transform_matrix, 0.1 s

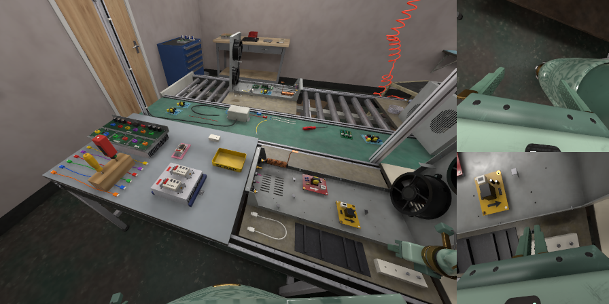R 232 -575 875, 39 -14 -91, -34 -94 0, 8. L 111 325 674, 37 -11 -92, -26 -97 1, 110. Base. Head -2 45. Camera 118 -3 1475, 71 -2 -71, -3 -100 0
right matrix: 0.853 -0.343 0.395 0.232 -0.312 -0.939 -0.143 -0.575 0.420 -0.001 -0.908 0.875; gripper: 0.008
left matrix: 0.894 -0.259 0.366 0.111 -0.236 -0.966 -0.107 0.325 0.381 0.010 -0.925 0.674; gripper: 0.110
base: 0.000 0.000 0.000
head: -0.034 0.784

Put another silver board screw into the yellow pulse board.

right matrix: 0.851 -0.343 0.397 0.288 -0.312 -0.939 -0.143 -0.573 0.422 -0.003 -0.907 0.875; gripper: 0.004
